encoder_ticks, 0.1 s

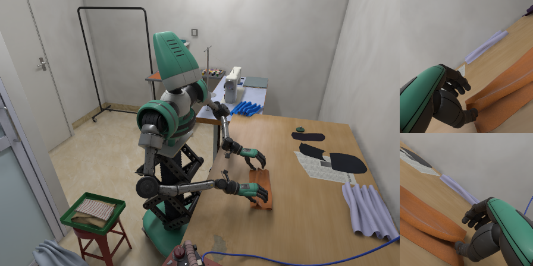R joints 13 46 -33 108 0 -23 46, 546 -164 843, 52 19 -83, 78 28 56, 36, tips 15 21 124, 21 72 126, 4 72 125, -13 73 122, -28 75 109. L joints 37 41 -73 115 -29 -69 88, 497 80 843, 55 0 -83, -83 -1 -55, 36, tips 15 -21 125, 21 -72 125, 5 -72 125, -12 -73 122, -28 -75 109. Torso joints 274. Base. Camera 613 -1075 1731, -33 80 -51, 93 38 -1
2199,2570,1670,3277,2046,1790,2569,36,15,21,124,21,72,126,4,72,125,-13,73,122,-28,75,109,2468,2517,1214,3359,1717,1260,3047,36,15,-21,125,21,-72,125,5,-72,125,-12,-73,122,-28,-75,109,274,0,0,2048

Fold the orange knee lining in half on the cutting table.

2302,2630,1590,3306,2170,1694,2548,36,15,20,124,21,73,126,4,72,125,-13,73,122,-28,75,109,2499,2519,1246,3390,1859,1231,2970,36,15,-21,125,21,-72,125,5,-72,125,-12,-73,122,-28,-75,109,275,0,0,2048
